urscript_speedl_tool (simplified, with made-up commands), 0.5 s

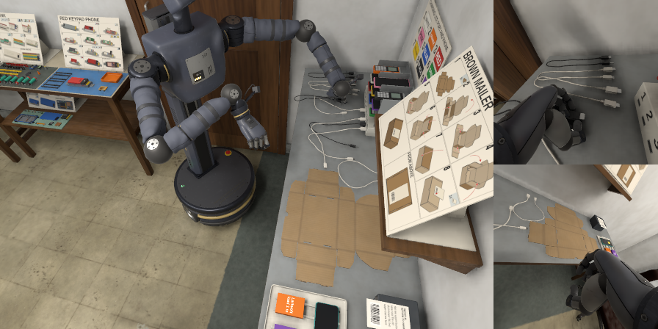R -12 836 776, 0 100 0, 68 0 -73, 12, tips 17 28 106, 17 66 108, 6 44 74, -10 40 66, -22 39 60. L 431 1025 1256, 40 90 16, 35 1 -94, 13, tips 17 -27 106, 17 -67 108, 6 -43 74, -10 -40 66, -21 -39 59. Base. Camera 1804, -5 77 63, 100 6 0

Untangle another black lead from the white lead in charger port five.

right: speedl(in_tool([0.000, 0.000, 0.000, 0.00, 0.00, 0.00]), a=5)
right: rq_move(222)
right: set_thumb([0.000, 0.000, 0.000])
right: set_index([0.000, 0.000, 0.000])
right: set_middle([0.000, 0.000, 0.000])
right: set_ring([0.000, 0.000, 0.000])
right: set_little([0.000, 0.000, 0.000])
left: speedl(in_tool([-0.003, 0.000, 0.012, 0.00, 0.00, 0.00]), a=5)
left: rq_move(221)
left: set_thumb([0.000, 0.000, 0.000])
left: set_index([0.000, 0.000, 0.000])
left: set_middle([0.000, 0.000, 0.000])
left: set_ring([0.001, 0.000, 0.002])
left: set_little([0.000, 0.000, 0.000])
set_base([0.000, 0.000, 0.000])
